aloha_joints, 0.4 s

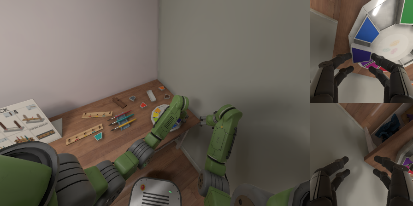R joints 15 -13 46 94 132 136 33, 510 -302 91, 36 -5 -93, 13 99 0, 60, tips 18 -38 146, 18 38 146, -18 37 146, -18 -38 147. L joints -34 14 36 65 138 118 56, 557 -117 68, 30 -16 -94, 47 88 0, 43, tips 18 29 147, 18 -30 147, -18 -27 146, -18 27 146. Torso joints 645. Base. Camera 111 7 709, 66 8 -75, 12 -99 0
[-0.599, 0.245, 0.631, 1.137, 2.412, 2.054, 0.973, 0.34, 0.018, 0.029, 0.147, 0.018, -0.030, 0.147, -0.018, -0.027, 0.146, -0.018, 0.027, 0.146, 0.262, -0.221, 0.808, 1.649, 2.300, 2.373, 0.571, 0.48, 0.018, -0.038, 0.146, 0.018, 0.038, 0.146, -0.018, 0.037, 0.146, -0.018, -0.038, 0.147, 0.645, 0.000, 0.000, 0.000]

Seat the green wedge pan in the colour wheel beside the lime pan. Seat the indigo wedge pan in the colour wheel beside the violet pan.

[-0.598, 0.243, 0.610, 1.141, 2.436, 2.017, 0.993, 0.22, 0.018, 0.027, 0.147, 0.018, -0.027, 0.146, -0.018, -0.027, 0.146, -0.018, 0.027, 0.146, 0.272, -0.225, 0.815, 1.647, 2.274, 2.389, 0.586, 0.48, 0.018, -0.038, 0.146, 0.018, 0.039, 0.146, -0.018, 0.038, 0.146, -0.018, -0.038, 0.147, 0.645, 0.000, 0.000, 0.000]
